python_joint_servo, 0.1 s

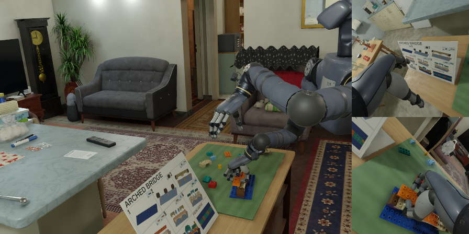R joints 13 15 -48 106 -14 -87 63, 471 -69 67, 0 0 -100, 97 -26 0, 16, tips 17 25 107, 17 67 107, 7 45 63, -10 43 56, -22 42 51. L joints 95 41 -81 118 61 -105 95, 531 162 395, 0 0 -100, -91 -42 0, 96, tips 15 12 123, 21 -106 124, 4 -106 125, -13 -107 122, -28 -104 102. Torso joints 728. Base. Camera 628 1285 792, 7 -96 -29, -100 -5 -6
right.servo_j([0.235, 0.253, -0.837, 1.859, -0.238, -1.522, 1.102])
right.gripper.move(0.016)
right.move_thumb(0.017, 0.025, 0.107)
right.move_index(0.017, 0.067, 0.107)
right.move_middle(0.007, 0.045, 0.063)
right.move_ring(-0.010, 0.043, 0.056)
right.move_little(-0.022, 0.042, 0.051)
left.servo_j([1.653, 0.715, -1.418, 2.064, 1.061, -1.827, 1.666])
left.gripper.move(0.096)
left.move_thumb(0.015, 0.012, 0.123)
left.move_index(0.021, -0.106, 0.124)
left.move_middle(0.004, -0.106, 0.125)
left.move_ring(-0.013, -0.107, 0.122)
left.move_little(-0.028, -0.104, 0.102)
torso.move(0.728)
base.move(0.000, 0.000, 0.000)

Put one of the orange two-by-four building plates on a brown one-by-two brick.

right.servo_j([0.205, 0.246, -0.858, 1.873, -0.269, -1.530, 1.118])
right.gripper.move(0.000)
right.move_thumb(0.018, 0.036, 0.102)
right.move_index(0.019, 0.055, 0.102)
right.move_middle(0.007, 0.044, 0.063)
